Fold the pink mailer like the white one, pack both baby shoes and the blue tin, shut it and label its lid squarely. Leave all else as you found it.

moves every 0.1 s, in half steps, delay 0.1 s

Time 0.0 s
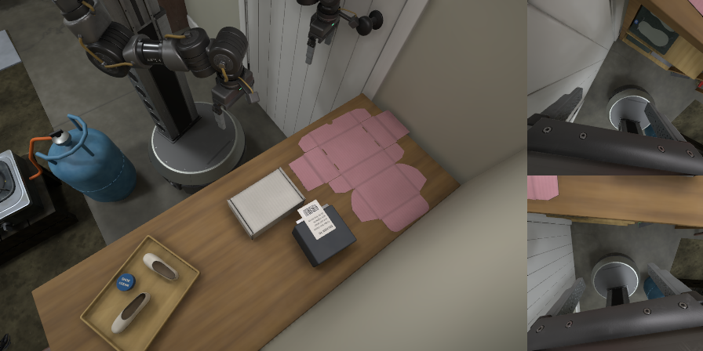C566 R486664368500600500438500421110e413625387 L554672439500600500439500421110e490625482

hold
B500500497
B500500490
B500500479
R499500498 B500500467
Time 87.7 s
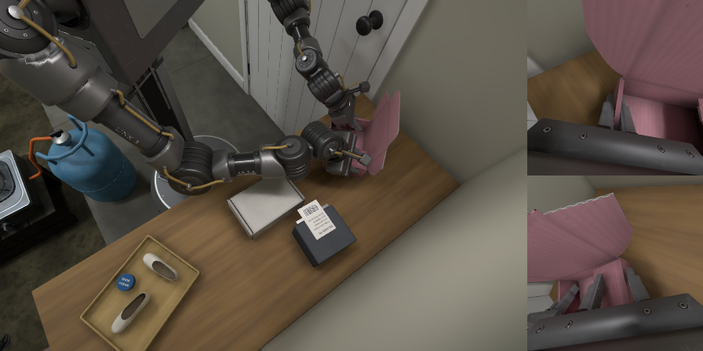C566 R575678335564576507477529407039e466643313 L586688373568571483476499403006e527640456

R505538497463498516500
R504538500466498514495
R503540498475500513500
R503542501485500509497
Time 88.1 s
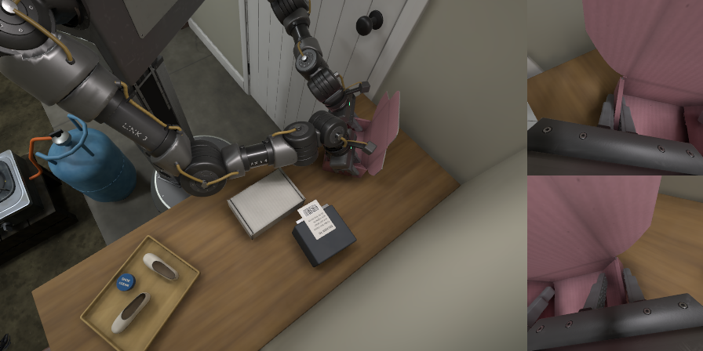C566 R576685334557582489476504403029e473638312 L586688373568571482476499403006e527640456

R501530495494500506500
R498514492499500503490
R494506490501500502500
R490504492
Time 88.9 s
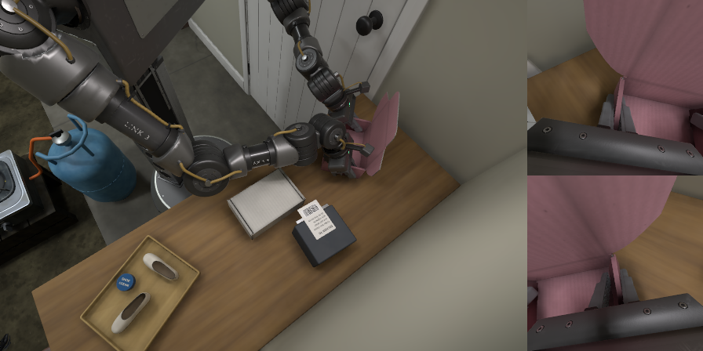C566 R575688332556582487476501403019e472639311 L586688372568571481474499403006e527640456

R498504497499500503490
R500506500499500503493
hold
hold
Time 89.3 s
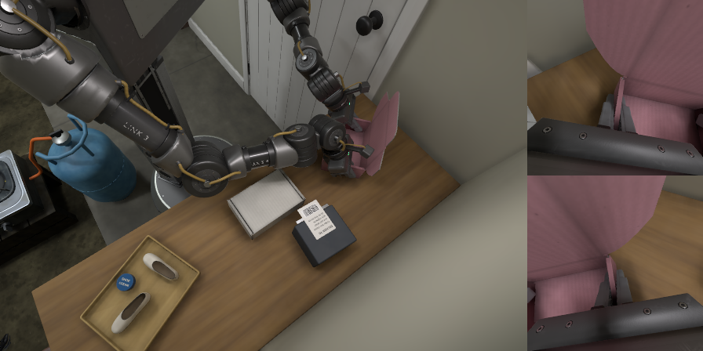C566 R574688331555583486475500403007e472638311 L586688372568571481474499403006e527640456

R500504504500498500500
R502502503499498494500
R505500504497498483500
R507500503494498475500
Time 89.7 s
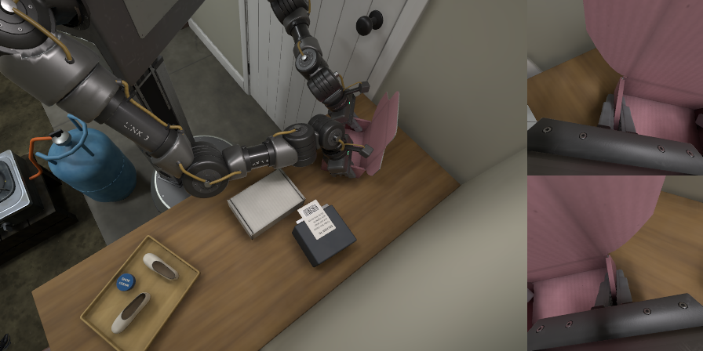C566 R575688331558580484475500403007e472639309 L586688372568571481474499403006e527640456

R507498503494498471500
R505502504494498475500e490496468
R502510503498498485500
R502520503
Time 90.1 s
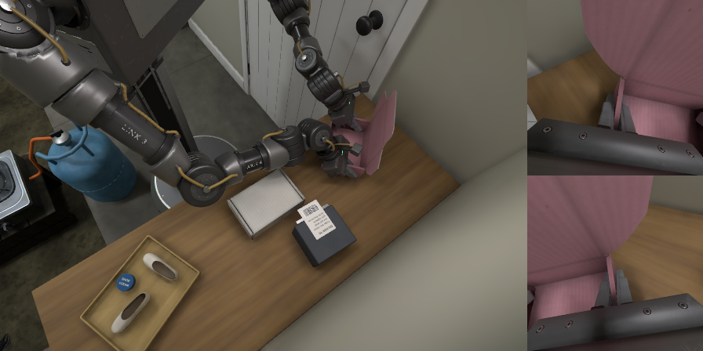C566 R576688331569570482474500403006e470638304 L586688372568571482474499403006e527640456

R502528503
R502532503
hold
hold
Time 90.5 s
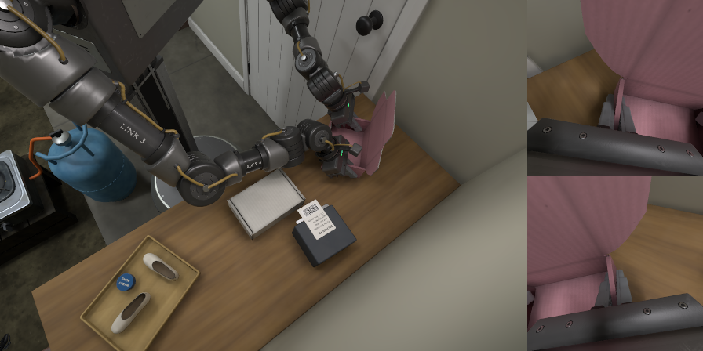C566 R576688331569570482475500403006e471638305 L586688373568571482475499403006e527640456

hold
R497516502 L497504499
R492504502 L492500502
R495500503500494496500 L488500503500496496500
R501500502499490494500 L486500504500490496500
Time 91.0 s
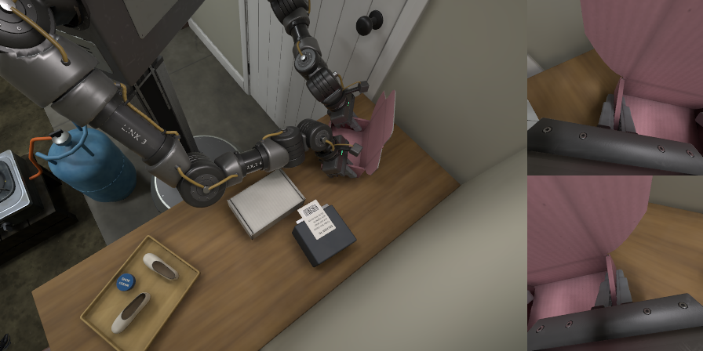C566 R575688331568571483475500403006e469639304 L585688373568571482475499403006e528639457

R505500501499486494500 L483500503498486497500
R509502499500484496500 L485502502499484498500
R511502498500484496500 L487502501499484498500
R511504498500484496500 L487502501499486498500
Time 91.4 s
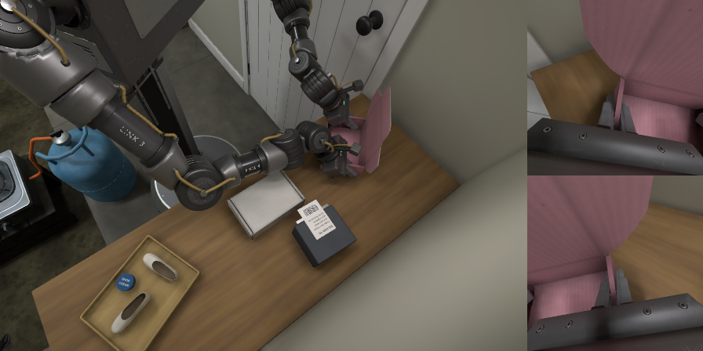C566 R576688332570570489484500401006e469638302 L582688374570570489485500401006e530638454

L491504501499490498500
hold
L499504498
hold
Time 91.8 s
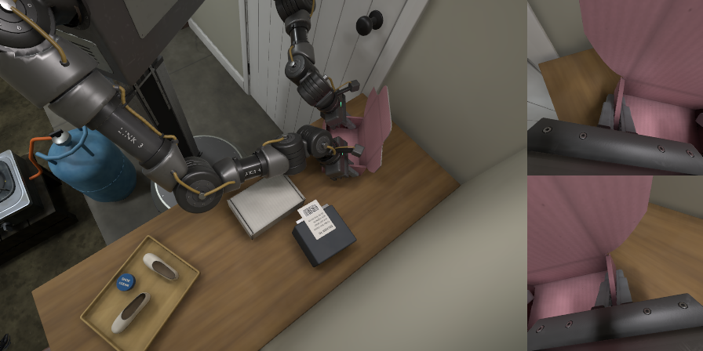C566 R576688332571570493490500401006e469638301 L580688375571570493490500401006e531637453

hold
R502502499500500500500 L502500499500500500500
hold
hold
hold
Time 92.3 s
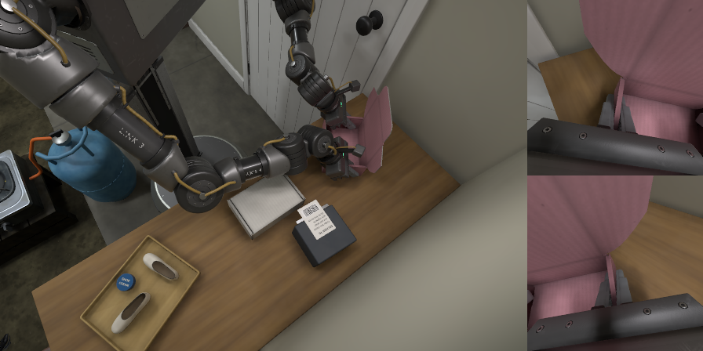C566 R576688332570571493489500401006e469638301 L581688375571571493490500401006e531637453

R500500500500500500500 L500500500500500500500
hold
hold
hold
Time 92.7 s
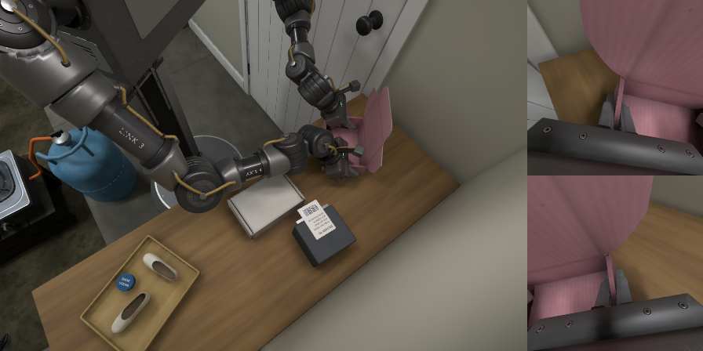C566 R576688332570571493489500401006e469638302 L580688375570571492490500401006e531637453

hold
R500500500500500500514 L500500500500500500514
hold
hold
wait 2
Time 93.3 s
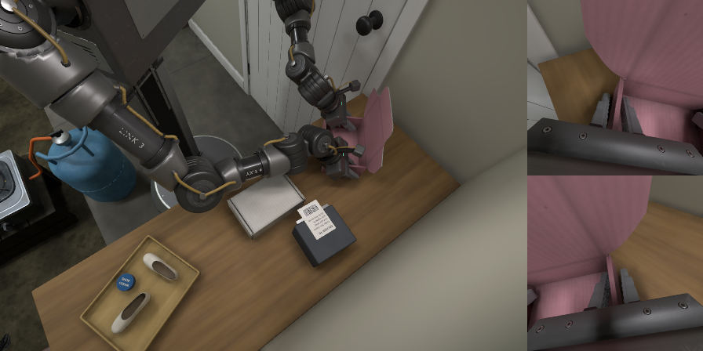C566 R576688332570571493489500401020e469638302 L581688375570571492490500401020e531637453

hold
R497478499500498496500 L496478500499500498500
R491440501500498493500 L488440500
R478418495500504496506 L479418496498500497504
R466426486500514500500 L470428493499504498500
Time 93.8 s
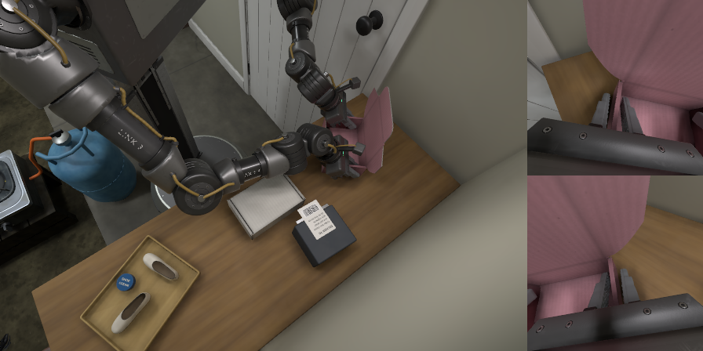C566 R575681332572569493490501400020e467638298 L579681375571570492490499401020e535633454

R452452478501524502511 L461452489501508497500
R444472469501532502500 L456474485501512497500
R437484466501536502505 L454484481501514497506
R435486462501538502500 L454488481499514498500
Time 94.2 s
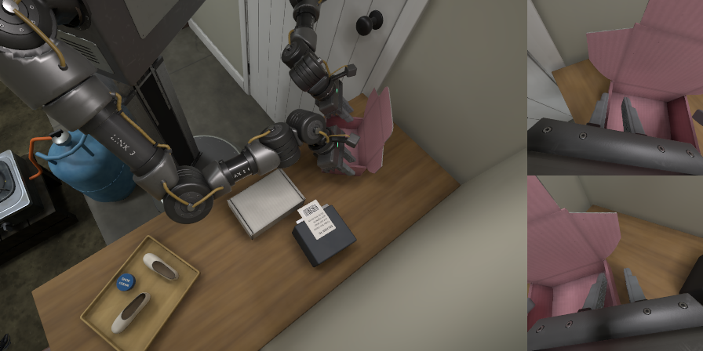C566 R566672327569570482474501404036e462639294 L571672372572569488484499401030e542626453

R435488462501538502504 L454488481499512498500
R433488463500540504500 L451490481499512498500
R436488464500540504505 L451490481499514498500
R434488465500538504500 L452488482499514498500
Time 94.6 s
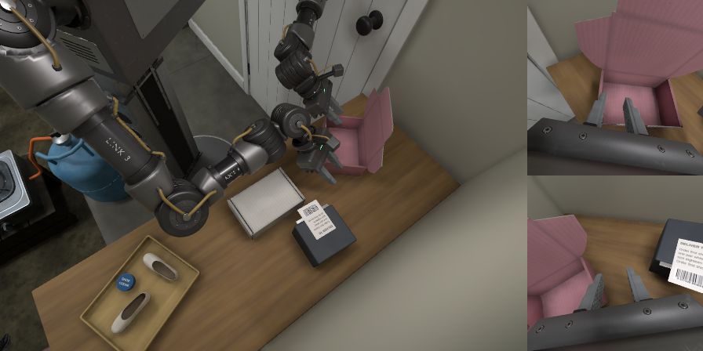C566 R552669320561572465450501414045e463634286 L562670368571567481475499403030e547620449

R433486463501538502505 L453488484501514497500
R433486463501538502500 L452488482501514497500
R446488469501532502500 L460492484
R471494483499518503500 L479496492500506500500
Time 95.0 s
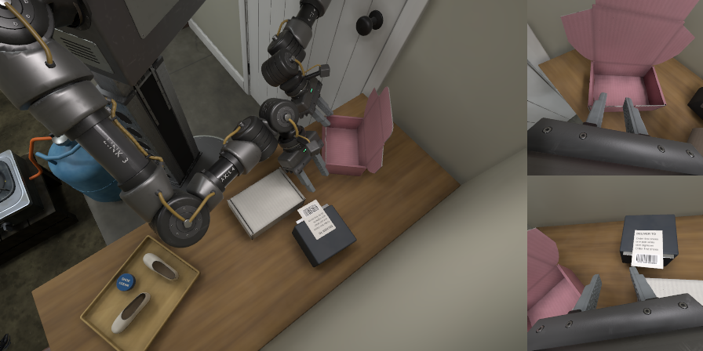C566 R539666313549573452430501429050e463629279 L553667365571566474466499406030e550614443

R492498495
R501500502 L501500502
hold
hold
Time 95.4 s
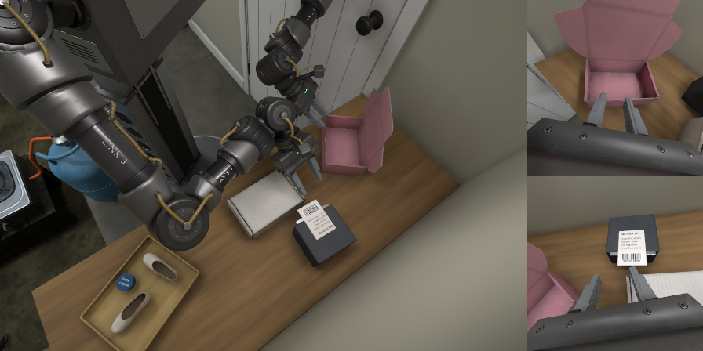C566 R537666312546573450426500432050e464629279 L551667365570566473464499407030e550614443

hold
R499500498 L497498499
R499498498
hold
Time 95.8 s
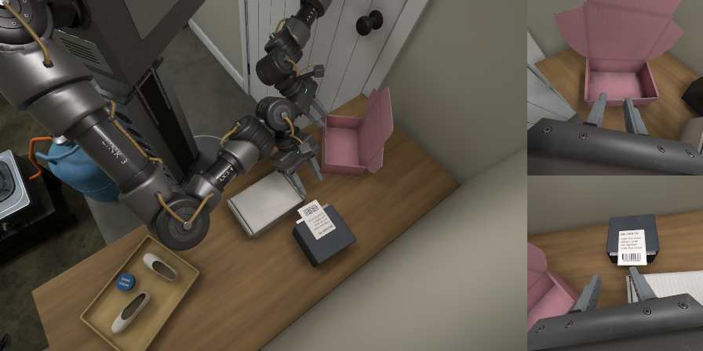C566 R537666312546573450426500432050e464629279 L551667364570566473464499407030e550614443

hold
hold
R500498500 L500496500
R500486500e495490503 L500484500e501486497
R500470500e495474503 L500468500e501468497
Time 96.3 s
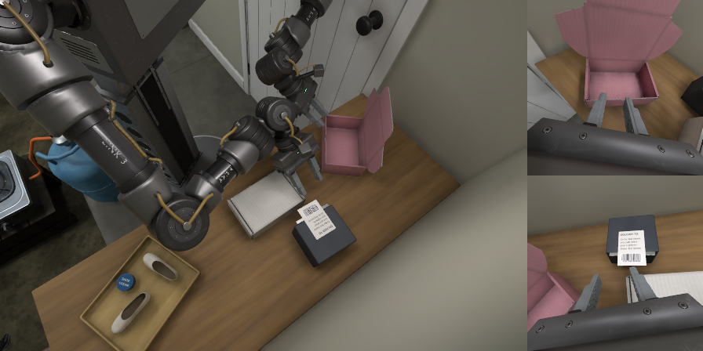C566 R537665311546573449426500433050e463629279 L551666364570566473464499407030e550613443

R498452501e498458501 L500452500e499454498
R498444501e502452499 L498444501e501454502
R500446500e502454499 L498446501e501454502
R502454499e500456500 L500454500e500456500
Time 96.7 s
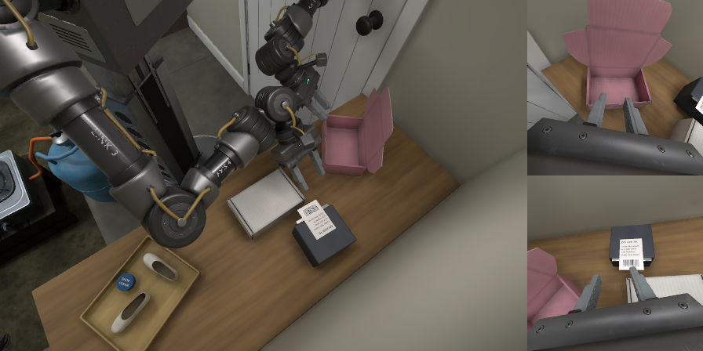C566 R537654312546573450426500432050e463620279 L551655364570566473464499407030e551604443

R500458500e500456500 L500458500e499458498
R500456500e500456500 L500458500e499456498
R500454500e500456500 L498456501e500456500
R500456500e500456500 L498456501e500456500
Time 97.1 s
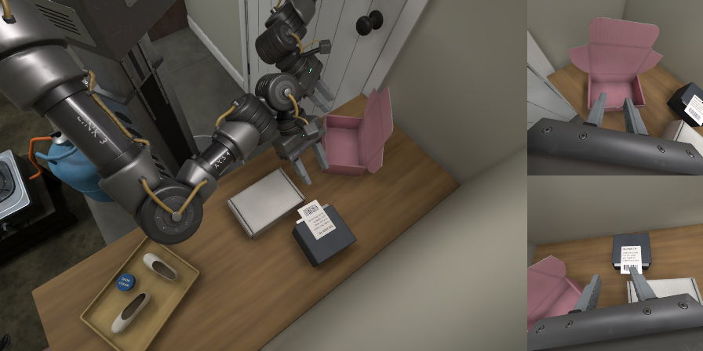C566 R537646311546573450426500432050e463611279 L551647364570566473464499407030e551595443

R498460501e500456500 L500458500e500458500
R500468500e498458501 L500468500e497460499
R500482500e497472502 L500482500e496472498
hold
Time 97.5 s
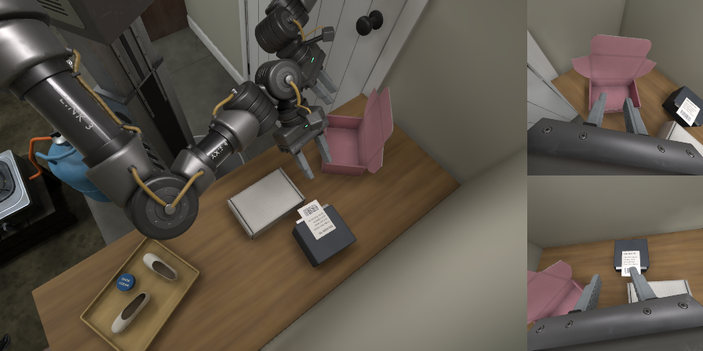C566 R537639311546573449426500433050e463603279 L551640365570566473464499407030e550588443

hold
hold
hold
hold
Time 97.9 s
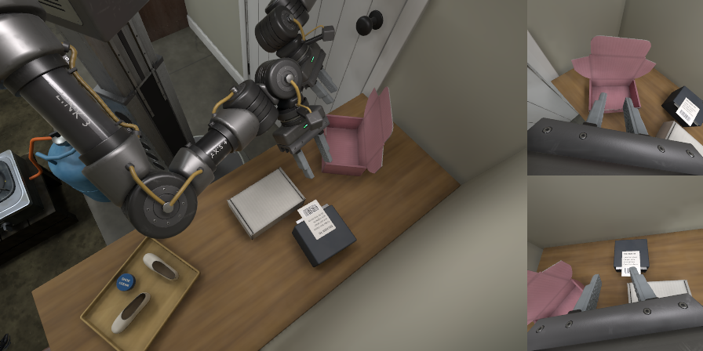C566 R537640312546573450426500432050e463604280 L551640364570566473464499407030e550588443

B500500502
B500500513
L500500500 B500500529
R502498503 B500500547
L501500506 B500500559
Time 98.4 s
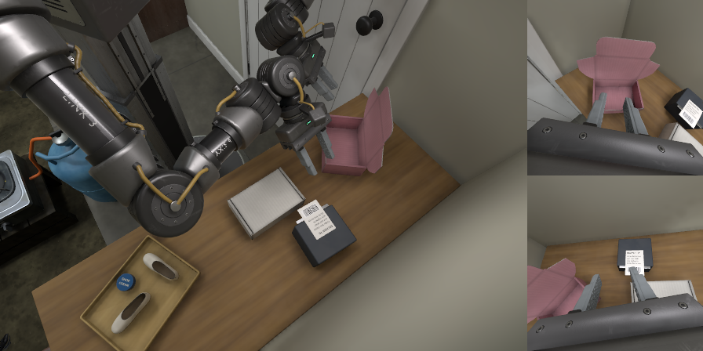C566 R541640317549573452430500429050e471604282 L552640371572566477469500405030e547588452

L501500506500498500500 B500500568
B500500570
R500500500 B500500568
B500500560
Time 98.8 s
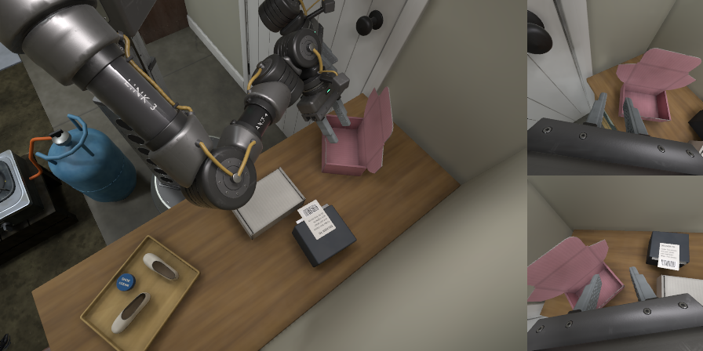C566 R555639342557573462445500416050e493604294 L555641397575566492489500401030e533588474

R499500498 B500500551
B500500535
B500500518
R500500496
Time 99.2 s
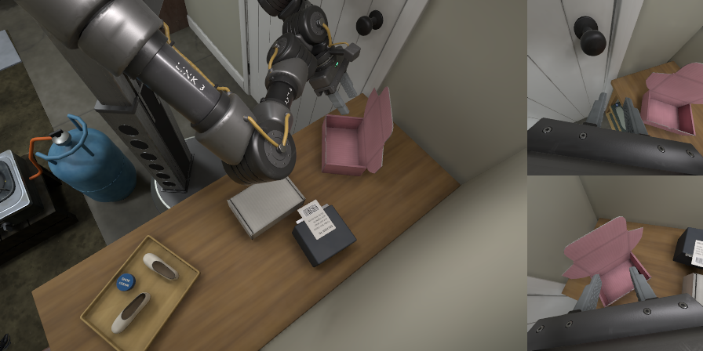C566 R561639360562573470457500410050e504604302 L554641414575566502503499400030e524588486

R499500494 L499498494500502500500
hold
hold
hold
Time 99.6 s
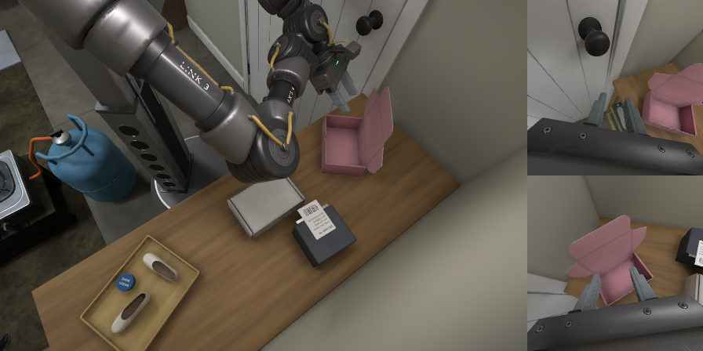C566 R561640359562573470457500410050e504604302 L554640413575566501502500400030e524588486

hold
R501500497
R502502487499498498500
R502508473496492498500
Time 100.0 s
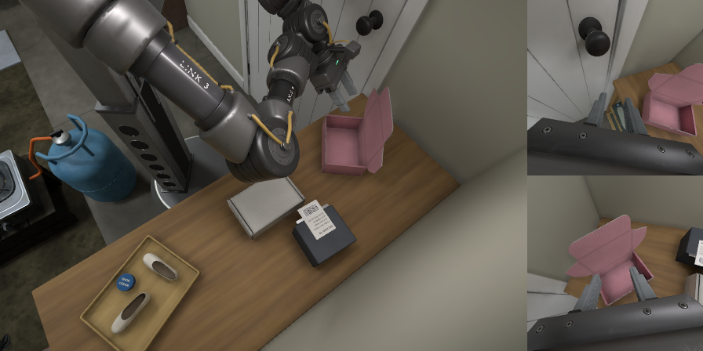C566 R561640359562573470457500410050e504603301 L554640413575566501502499400030e524588486

R501512460493488497500e481494453
R500516446492482495500e469492437
R495522433491478496500e462486422
R486526422490474499500e454478409
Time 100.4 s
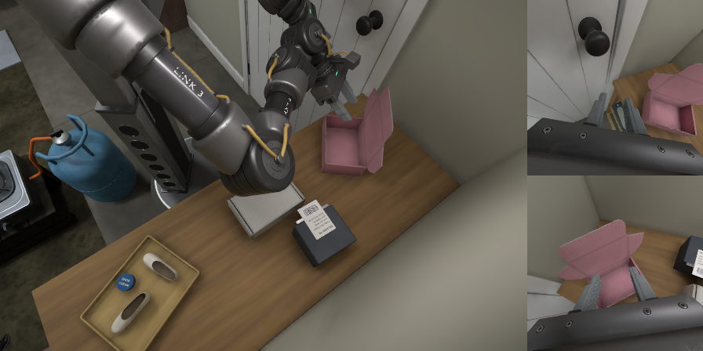C566 R561642350566570473466497406050e499601289 L554640413575566501502499400030e524588486

R472532412489470502500e444470400
R455536406491466508500
R434540402490464515500
R413542398492464521500e419442393
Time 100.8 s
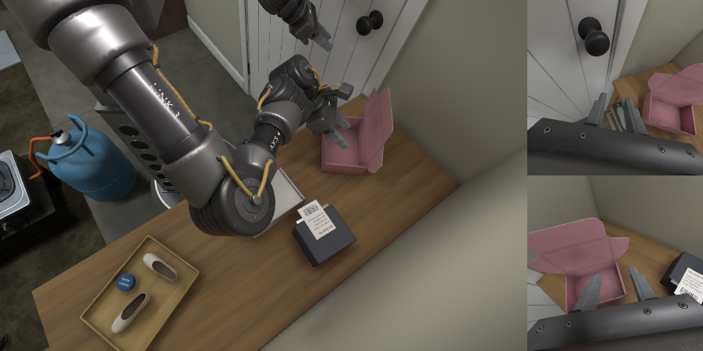C566 R555649333569570483486490402050e486594269 L554640413575566501502499400030e524588486

R393542396492464526500e418426400
R377538394492468533500
R363534398493472539500
R352524398495476543500
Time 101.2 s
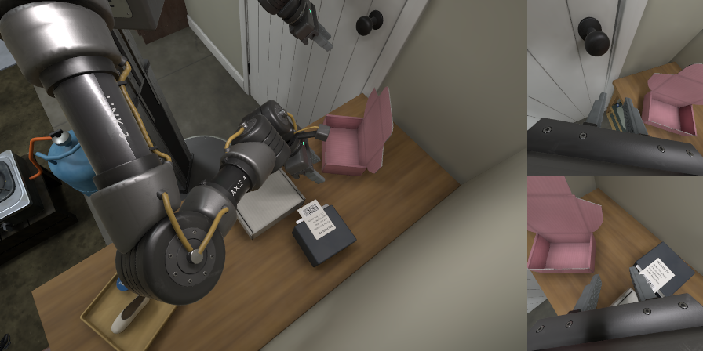C566 R534656312558581494512484402050e470580250 L554640413575566501502499400030e524588486

R350514403495482543500
R356504412494486541500
R367496424495490538500
R385490437496494535500
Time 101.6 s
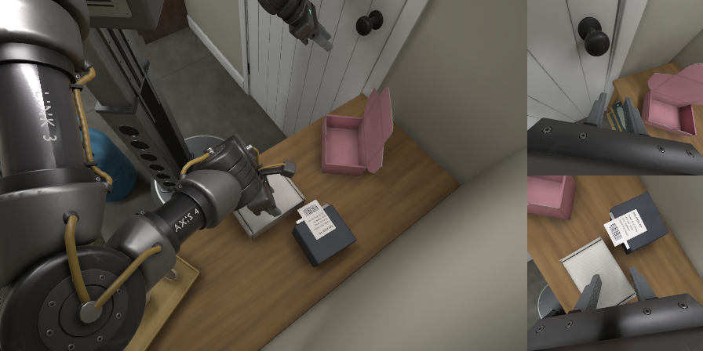C566 R505658294534594496528486405050e456563241 L554640413575566501502499400030e524588486

R410488452496496528500
R441490468497498518500
R469496484499500510500
R489498493
